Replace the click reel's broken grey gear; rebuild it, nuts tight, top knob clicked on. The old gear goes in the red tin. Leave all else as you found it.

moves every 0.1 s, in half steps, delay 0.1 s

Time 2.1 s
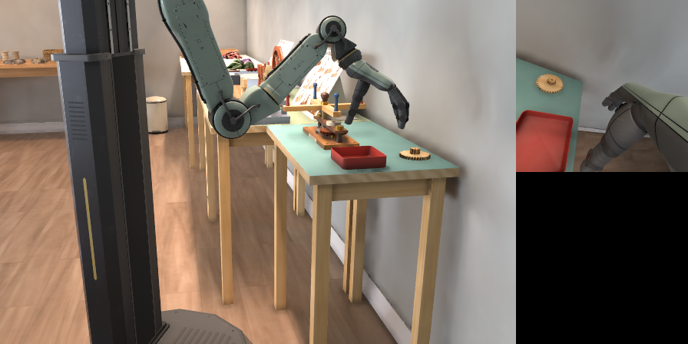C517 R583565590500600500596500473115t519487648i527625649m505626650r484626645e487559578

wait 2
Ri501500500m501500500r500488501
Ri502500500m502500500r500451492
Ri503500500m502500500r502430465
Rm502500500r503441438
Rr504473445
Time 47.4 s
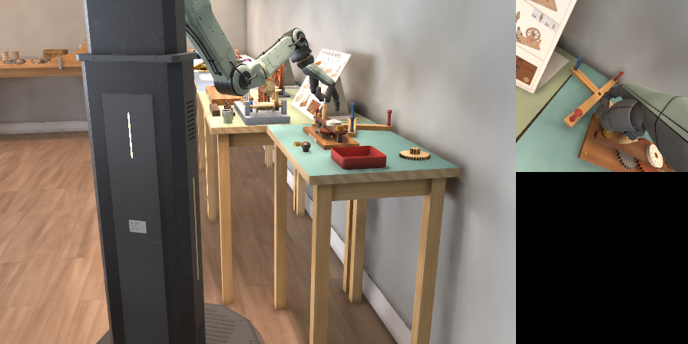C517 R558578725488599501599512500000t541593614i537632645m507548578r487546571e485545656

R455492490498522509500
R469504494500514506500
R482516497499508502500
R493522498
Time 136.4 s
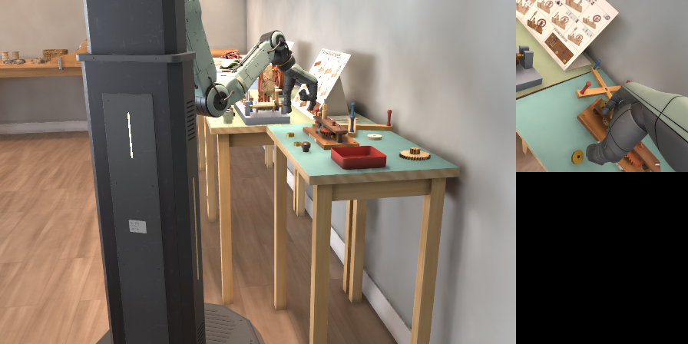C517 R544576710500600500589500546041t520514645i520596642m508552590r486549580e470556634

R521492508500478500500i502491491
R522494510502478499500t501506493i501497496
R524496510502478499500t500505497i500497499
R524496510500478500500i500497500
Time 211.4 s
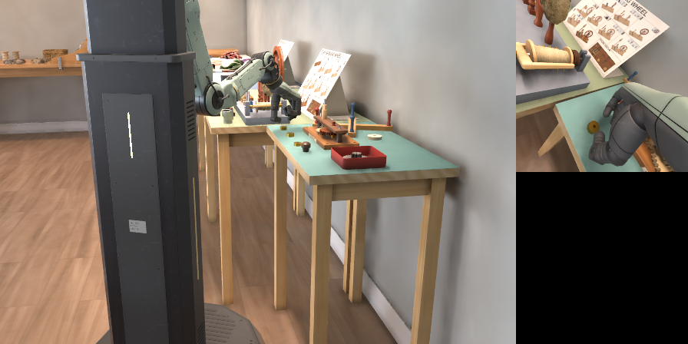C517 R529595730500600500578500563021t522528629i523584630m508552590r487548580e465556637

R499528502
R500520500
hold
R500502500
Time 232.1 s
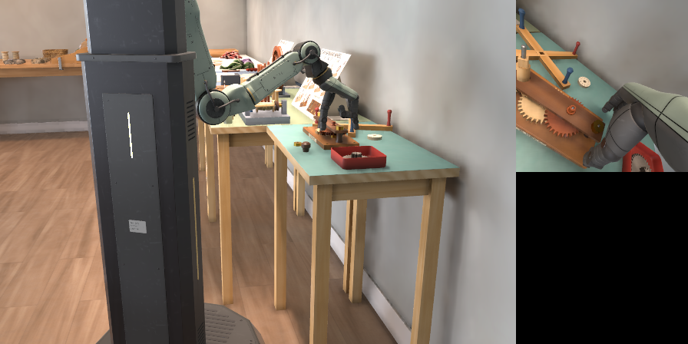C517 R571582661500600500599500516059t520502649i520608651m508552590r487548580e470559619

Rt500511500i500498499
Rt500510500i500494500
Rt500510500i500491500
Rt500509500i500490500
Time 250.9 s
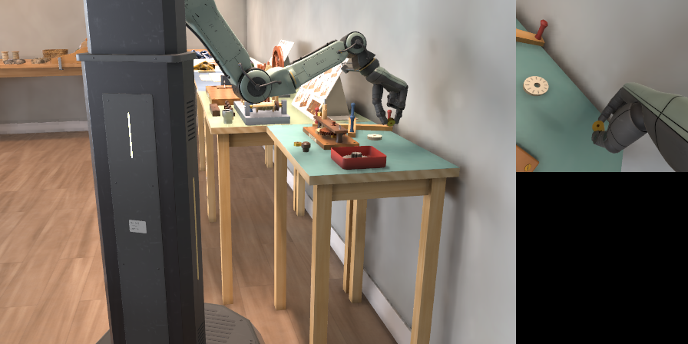C517 R607575652504598482598500521010t520536648i521576650m508554575r487551568e499546625

R456494505536502508500
R454496505536504510500
R453496503536504510500
R454496505536502508500
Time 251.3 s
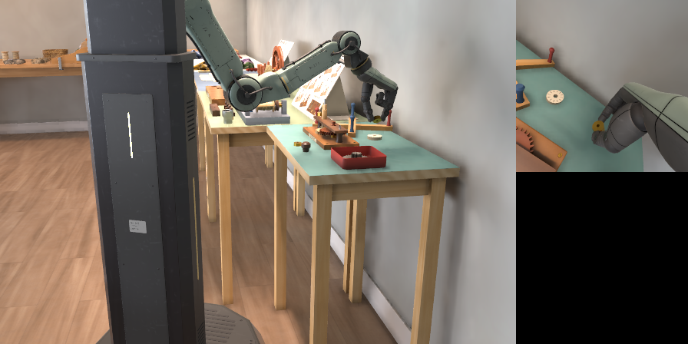C517 R598574654499600506598500520010t520536648i521576650m508554575r487551568e494550621

R456496505536502508500
R456496505536502508500
R454496505536502508500
R453498503536502508500
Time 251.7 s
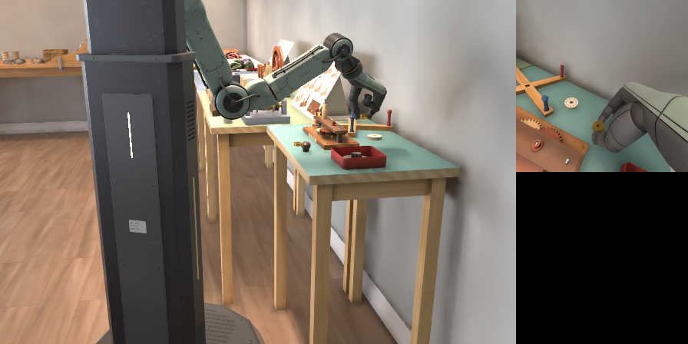C517 R588572656494595532598500518010t520536648i521576650m508554575r487551568e486554615

R453500503536502508500
R454504505537502506500
R458508506535502506500
R466520504529502506500
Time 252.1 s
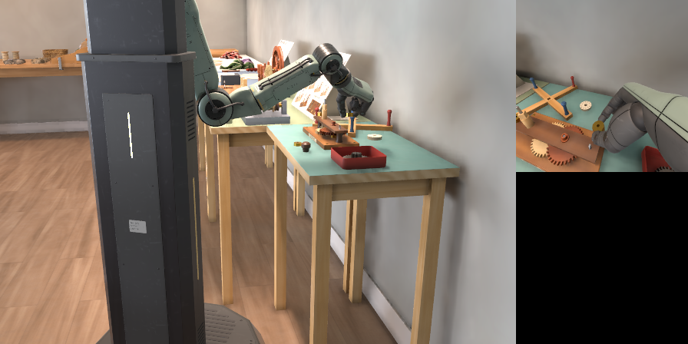C517 R576572659490580559599500516010t520536648i521576650m508554575r487551568e472559610

R476526503524500505500
R484524503518500503500
R490518501511500501500
R494512500
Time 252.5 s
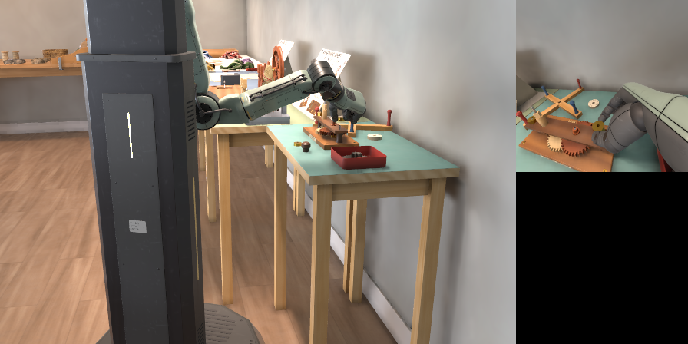C517 R572576660489572569599500516010t520536648i521576650m508554575r487551568e467560609

R496506501502500501500
R498502501
hold
hold
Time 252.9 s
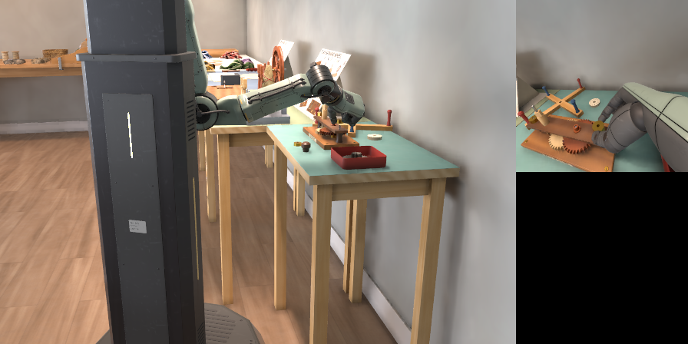C517 R571578660488570570599500516010t520536648i521576650m508554575r487551568e465560609

hold
R500506500501500498500
R500510500
R500510500499502498500
R500508500
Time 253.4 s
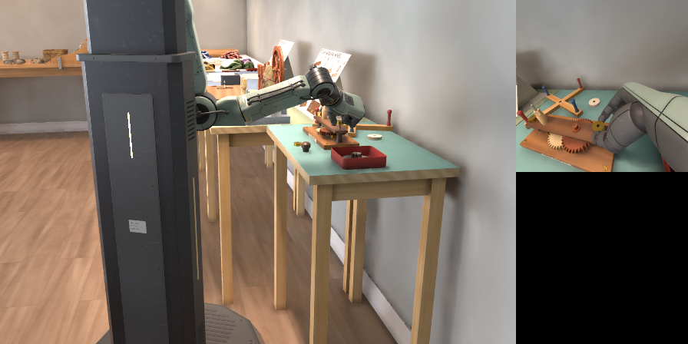C517 R571579660489570571599499516010t520536648i521576650m508554575r487551568e464561609

R500508500
R500506500
hold
hold
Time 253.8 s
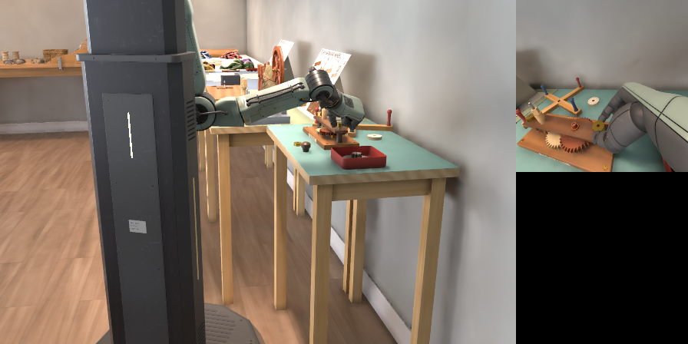C517 R572581660490570570599499515010t520536648i521576650m508554575r487551568e464561609

R500500500
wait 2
R500504500
R500508500
R500510500
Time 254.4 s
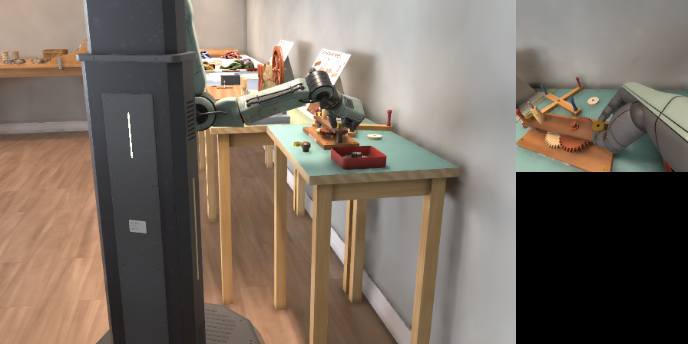C517 R572581660490570570599499515010t520536648i521576650m508554575r487551568e464561609

R500506500
R500506500
hold
R498506501500500500500
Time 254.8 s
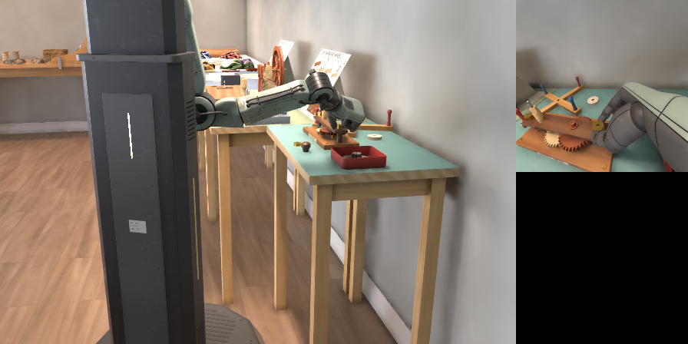C517 R572582660490570571599498516010t521536649i521576650m508554575r487551568e464561609

hold
Rt499511497i502488496r500501500
R499504502t500504499i501496499r500501500
R499502502t500499500i500501500r500499500
Rr500499500
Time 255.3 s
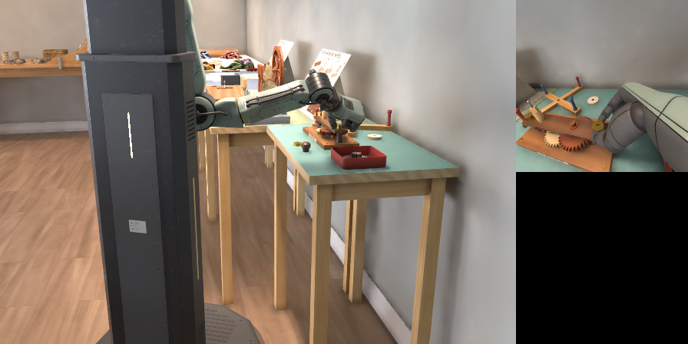C517 R572582660490570571599499516012t521535649i521577650m508554575r487552568e463561609

R500498500t500499500
Ri500501500
R500496500t500497500i499503500
R500490500t500493500i499507500m500498503r500499503
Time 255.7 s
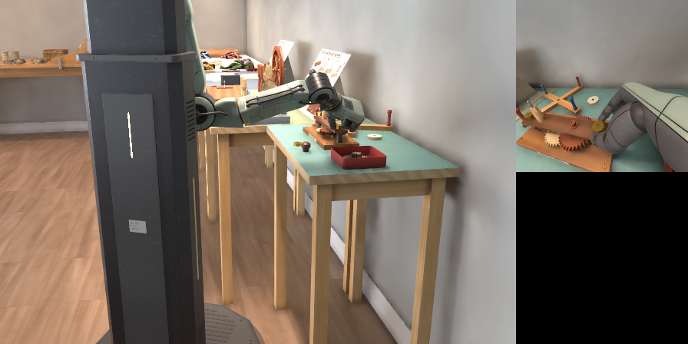C517 R572582660490570571599498515014t521533649i520579651m508554575r487551568e463561609

R500482500498500501500t499493500m500499505r500499506
R501478502492500500500t499496500m500499509r500497508
R501478504481500499500i500501499m500500508r500499507
R499482504472502498500t500501500m500500504r500499506
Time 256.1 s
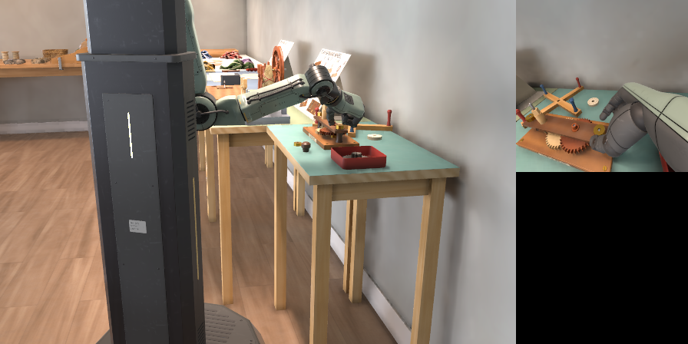C517 R572578660490573567599499515023t520527649i520585651m508552583r487548575e464561609

R497490505468504497500t500501500m500500503
R495494506468506497500m500500503r500500502
R495496506467508495500
R497498505465508495500m500500503
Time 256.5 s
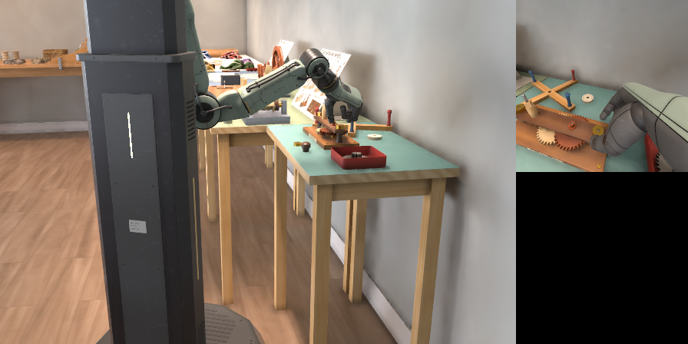C517 R571577660495589546599500511022t520528649i520585650m508552588r487548579e466560612

R497500505466508497500
R498500507466508499500
R498500507466508499500
R497500505466508499500
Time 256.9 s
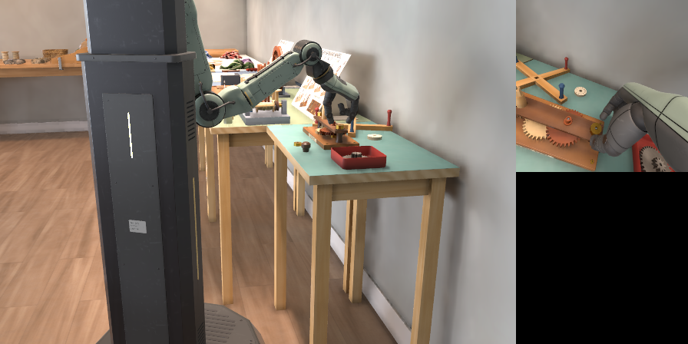C517 R571577660499598521600500504022t520528649i520585650m508552589r487548579e468559616

R497500505468508499500
R500500506473506500500
R499500504481504499500
R499500502490502501500
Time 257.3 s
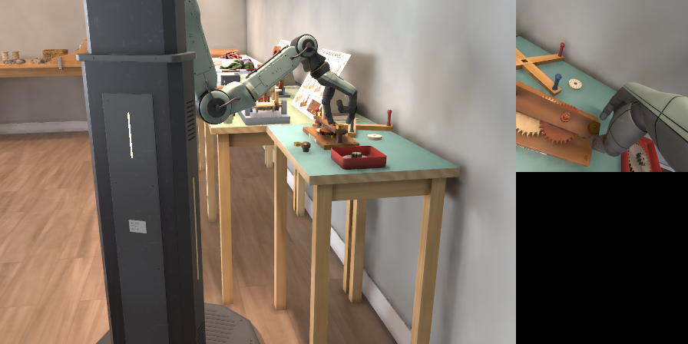C517 R571577660500600502600500499022t520528649i520585650m508552589r487548579e471558620

hold
hold
hold
Rt505502500i500505501m500500502
Rt533516498i499525500m499501517r500499508
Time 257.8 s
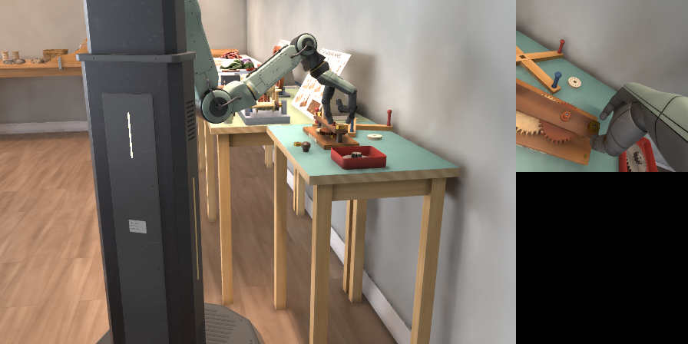C517 R570577660500600500600500499022t521528649i520586650m508552590r487548579e472558621

Rt556541483i502554490m496536554r498510539
Rt556563463i510568476m496598551r494559563
Rt525572449i513554473m499621516r491611537
Rt493559455m501589482r493608499
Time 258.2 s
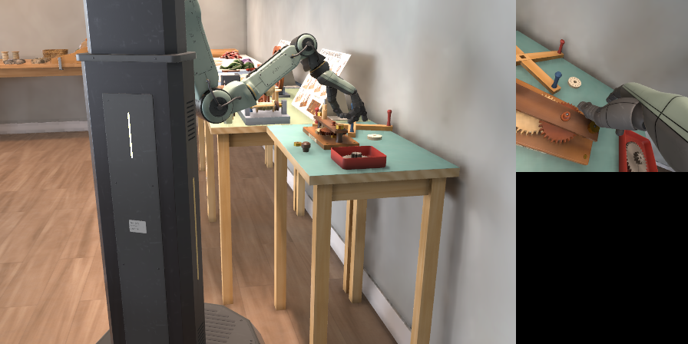C517 R571577660500600500600500499041t587589615i528657630m504642649r480605645e472558621

Rt488532474i506510491m502536479
Rt493509493i503502498m501506494r500520486
Rt496496507i503492507m500477514r501492506
Rt490486517i503479517m500410517r504441523
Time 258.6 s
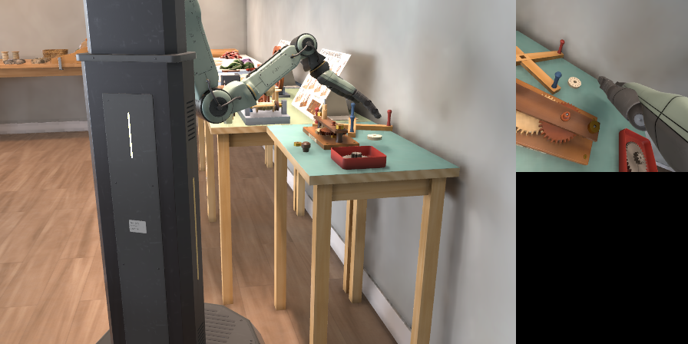C517 R570577660500600500600500499029t574619593i534665624m506671633r478666624e472558621

Rt480480520i503474518m501378473r507389495
Rt472480514i502480512m502406431r508396445
Rt477486507i501487506m501462435r508441431
Rt487494502i500491504r502487457
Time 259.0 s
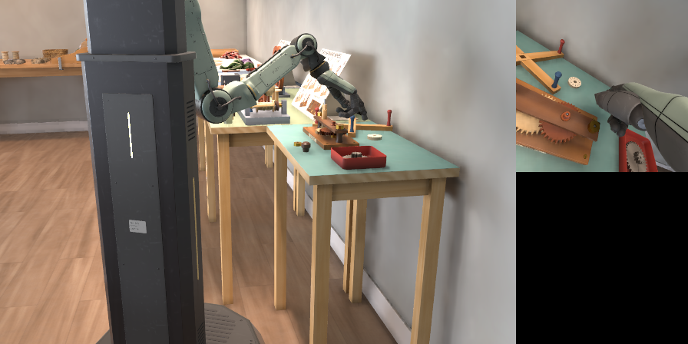C517 R570577660500600500600500499000t549599613i537639642m507548593r487547600e472558621

Rt497497501m500500492
Rt500498500r500501493
R494498502500502500500
R485496506499504504500t499498500r500501496
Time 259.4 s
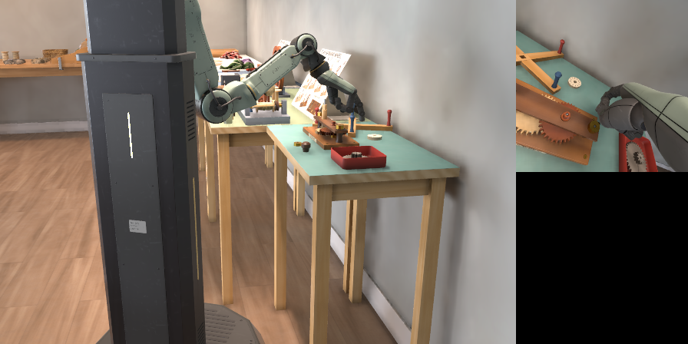C517 R570577660500600500600500498000t542594613i537632645m507548577r487545572e471558621

R470494513500508508500m500501500
R456490519501512512500
R446490522501516516500
R444490522501516518500
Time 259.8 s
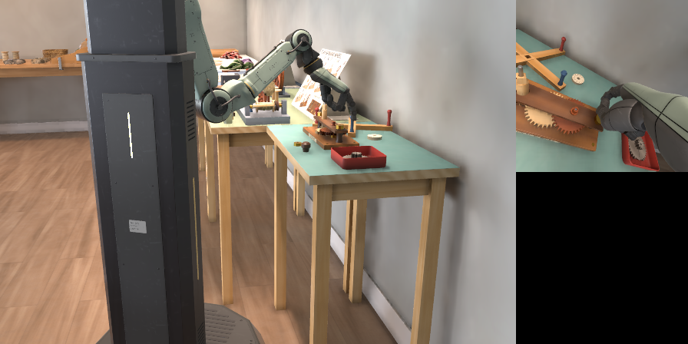C517 R562576663493600501599507491000t541593613i537632645m507549577r487545571e471558622

R454496520500514515500
R468508513501510510500
R481518507502504508500
R492524502
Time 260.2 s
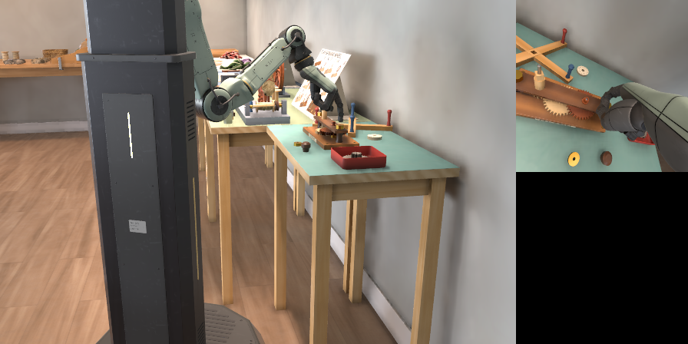C517 R553576667484599503597516482000t541593614i537631645m507549577r487545571e471558624

R498518501
R500508500
hold
hold
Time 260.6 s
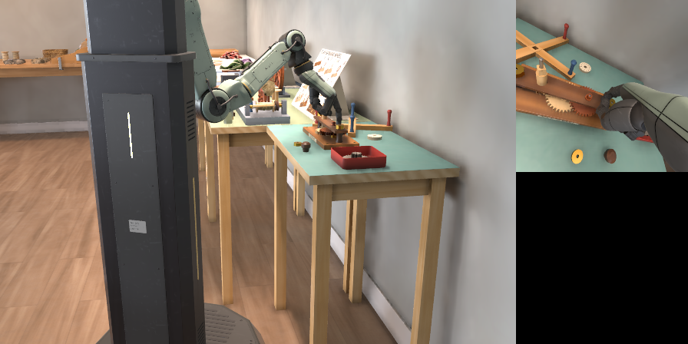C517 R552579667483598504597517482000t541593614i537631645m507549577r487545571e469558624

hold
R512500490
R521500479
R519500474
R511500474
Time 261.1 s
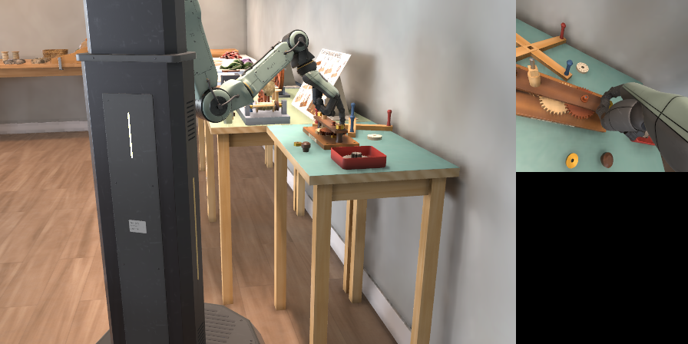C517 R555579664483598504597517482000t541593614i538631645m507549577r487545571e470558623

R505500474
R499500475i497500501
R491500477i496498501
R486500479
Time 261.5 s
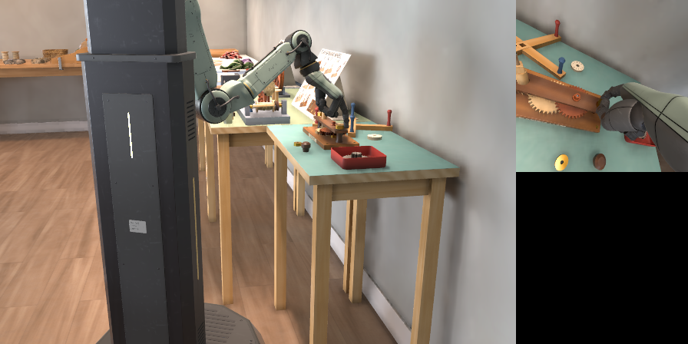C517 R556579659483598504597517483000t541593614i538636644m507549577r487545571e470558621

R481500485i498496502
R477500492i499495502
R477500500i500495502
R477500507498500501500
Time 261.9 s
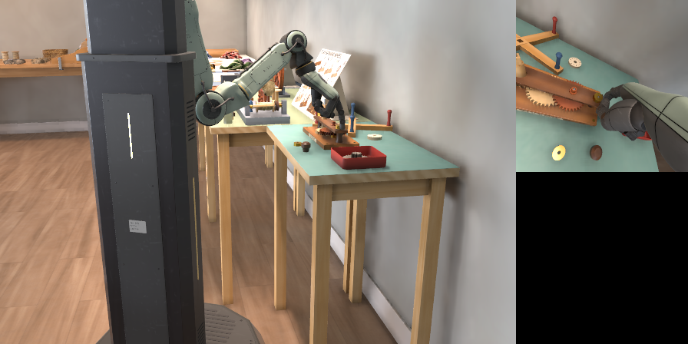C517 R553579656483599504597517482000t541593614i534634645m507549577r487545571e467560619

R481500514i502496501
R487500518
R492500523i503500500
R500500527
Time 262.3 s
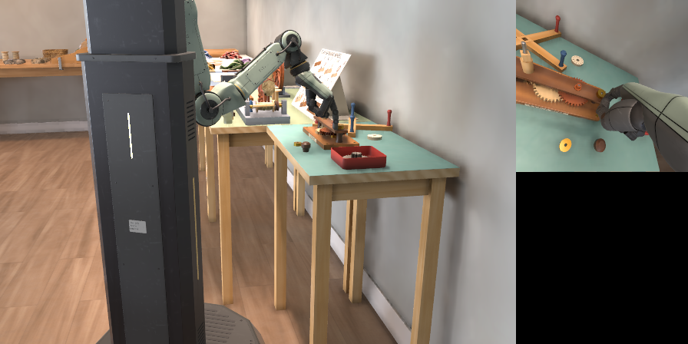C517 R549579659483599503597517481000t541593614i533628646m507549577r487545571e465560619

R508500527i505502499
R515500523i506504499
R520500517
R526500509i504506498
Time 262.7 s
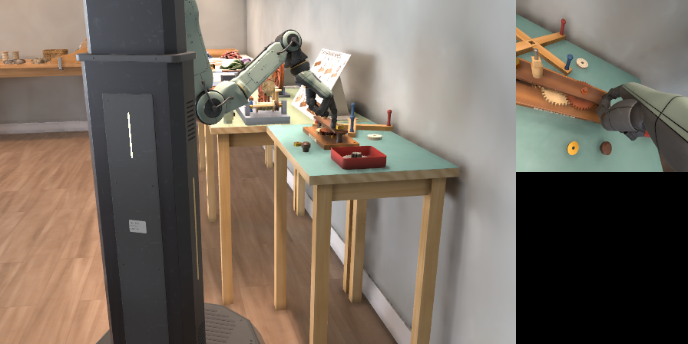C517 R550579664483598503597517481000t541593614i538623648m507549577r487545571e467559622

R527500500i502511496
R525500493i501511496
R521498486i500509497
R517498480i499507497
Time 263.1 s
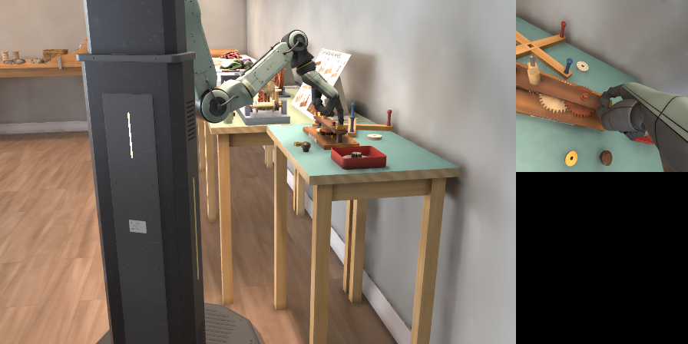C517 R555579664483598503597517483000t541593614i542632645m507549577r487545571e470558623

R510500478i498504498
R502500477i497502499
R494500479i497497501
R489498482i498495502
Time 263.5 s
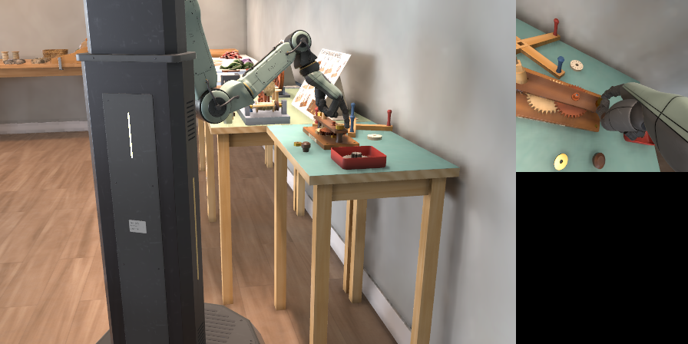C517 R556579659483598503597517482000t541593614i538637643m507549577r487545571e470559621

R483500486
R479502492i499496502
R477500498i499495502
R477500507i500494502
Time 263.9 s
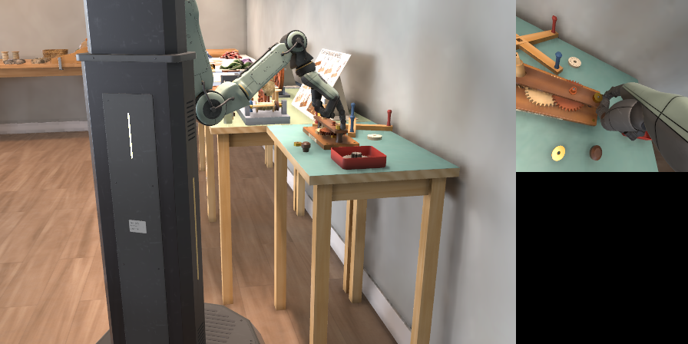C517 R552579656483599503597517481000t541593614i536636644m507549577r487545571e466560619

R479500514i501493503
R483500521
R493500525i503495502
R500500527i504496501
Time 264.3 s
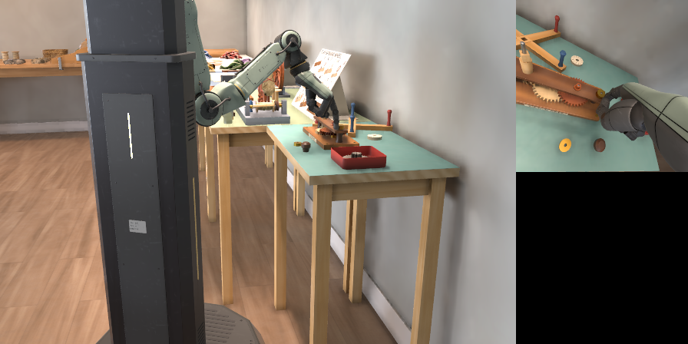C517 R549579659484599503597517480000t541593614i532629646m507549577r487545571e465560619

R506502529
R514502525i505502499
R519500515i504503499
R523498508
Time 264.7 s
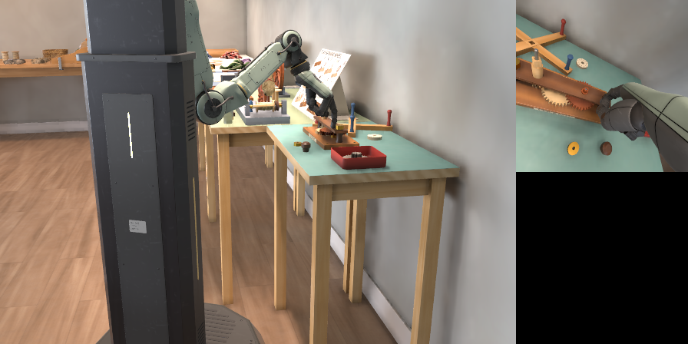C517 R550579664483599503597517481000t541593614i536623648m507549577r487545571e466559621

R526498503
R526500495i501507498
R523500487i500508498
R517500480i500509497
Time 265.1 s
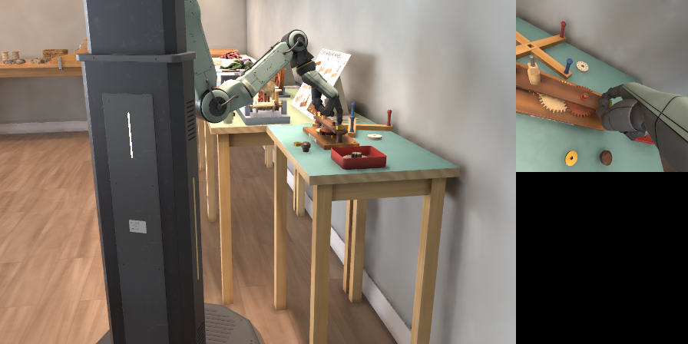C517 R555579664483598503597517483000t541593614i541625647m507549577r487545571e470558623

R509500474i496510497
R502500472i495507497
R495498474i496503499
R488498481i497501500
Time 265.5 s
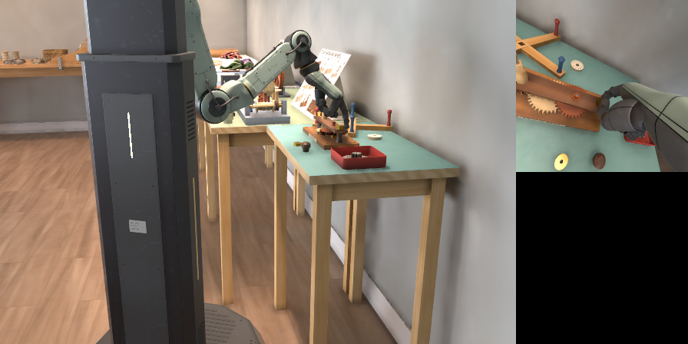C517 R556579659483598503597517482000t541593614i538637643m507549577r487545571e470558621

R483500486i498498501
R479502492i499495502
R479500500i500494502
R479500506
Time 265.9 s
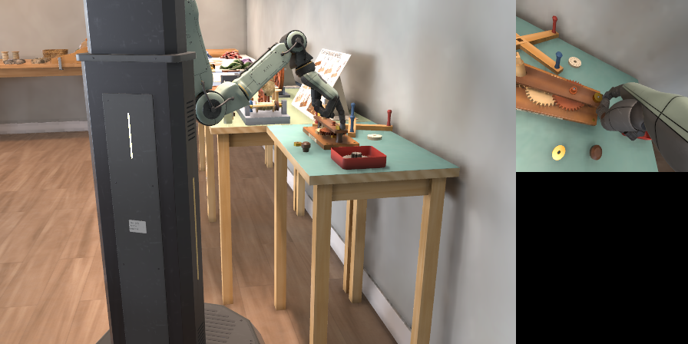C517 R552579656483599503597517482000t541593614i536635644m507549577r487545571e467560619

R479500514i501495502
R483500521i502495502
R493500525i503495502
R500500527i504496501
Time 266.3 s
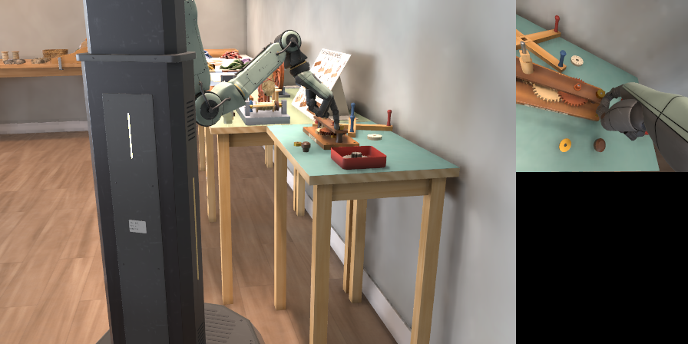C517 R549579659484599503597517480000t541593614i531631646m507549577r487545571e465560619

R506502529i508497500
R514504527
R520502519i506503499
R524498510
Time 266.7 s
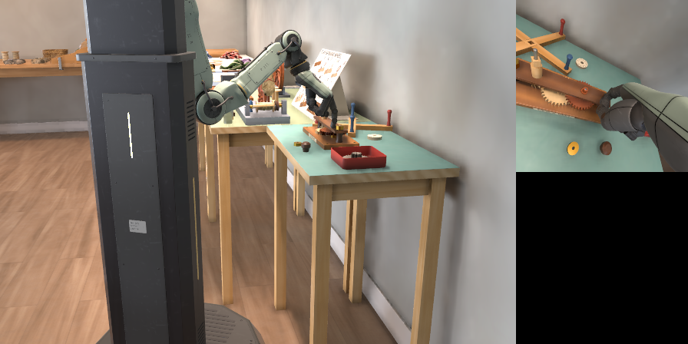C517 R550580664483599503597517481000t541593614i538622647m507549577r487545571e467559622

R527498500i502507498
R526500495i501507498
R521500488i501509497
R517498480i501509497
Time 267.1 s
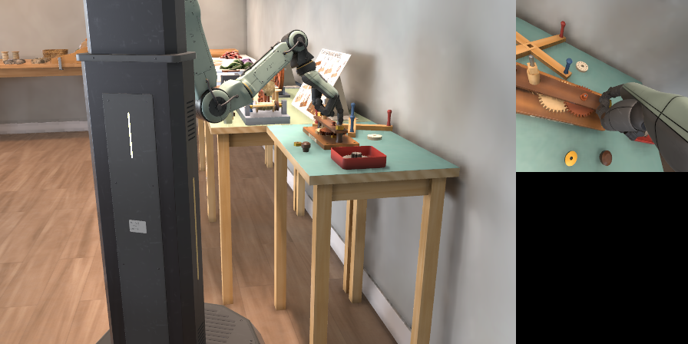C517 R555579664483598503597517483000t541593614i543628646m507549577r487545571e470558623

R510498476i499508497
R502500477i497505499
R494500479i497502500
R489500482i495498501
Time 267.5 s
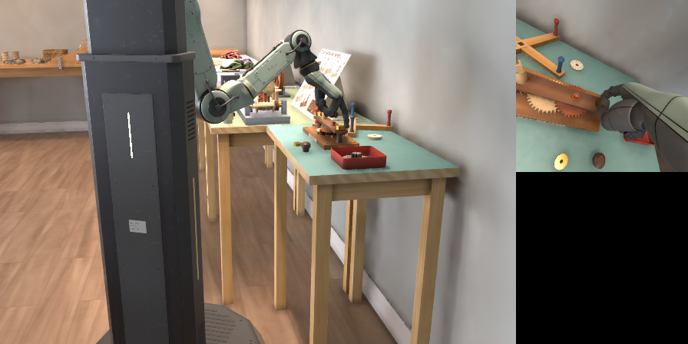C517 R556579659483599503597517482000t541593614i541637643m507549577r487545571e470559621

R483500486i496495502
R479500492
R479500498i499495502
R478500504i500495502
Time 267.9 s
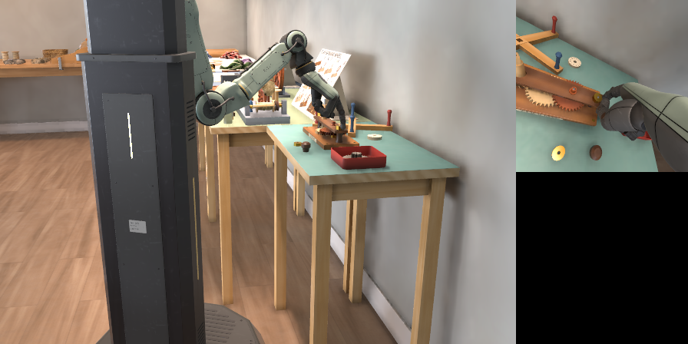C517 R553579656483599503597517481000t541593614i536635644m507549577r487545571e467559619

R485500506i500495502
Ri501495502
Ri502497501
hold
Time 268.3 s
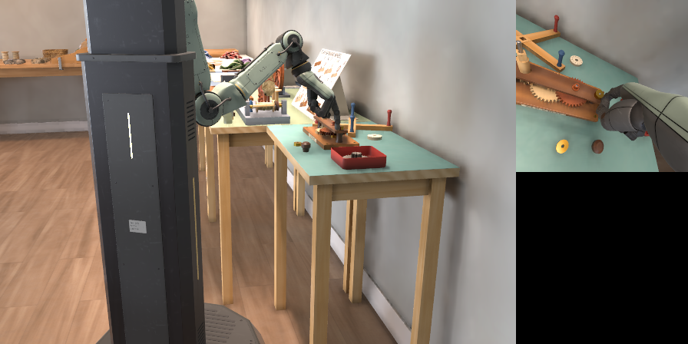C517 R550579657483599503597517481000t541593614i535630646m507549577r487545571e465560619

R501500502i503499500
R495500510
R489500520i504500499
R493500525
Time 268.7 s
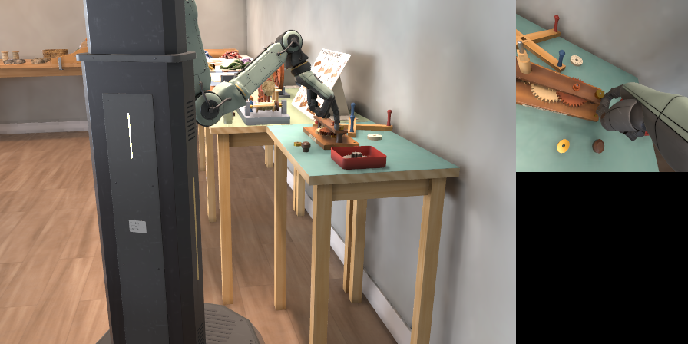C517 R549579658483599503597517480000t541593614i533630646m507549577r487545571e465560619

R498500528i506500499
R508500529i506501499
R517502522i504502499
R521500515i503504499
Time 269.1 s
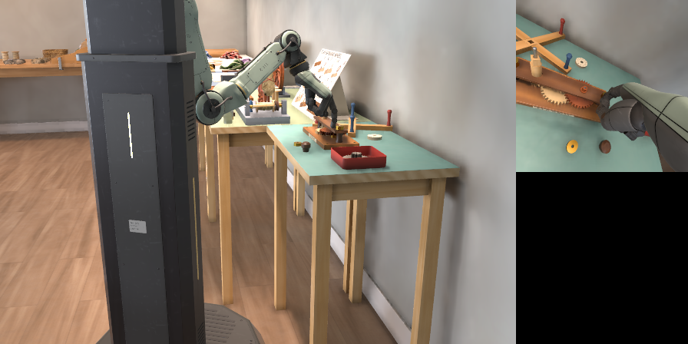C517 R550579663483599503597517481000t541593614i538623647m507549577r487545571e467559621

R523498508i503507498
R525498501i501508498
R523500493i501508498
R521500486i500508498
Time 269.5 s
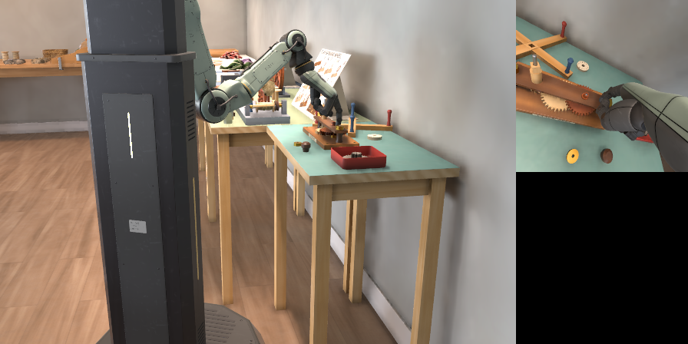C517 R554579664483598503597517482000t541593614i541630645m507549577r487545571e470558623

R517500479i499507498
R508500477
R500500479i497502499
R494500481i496498501
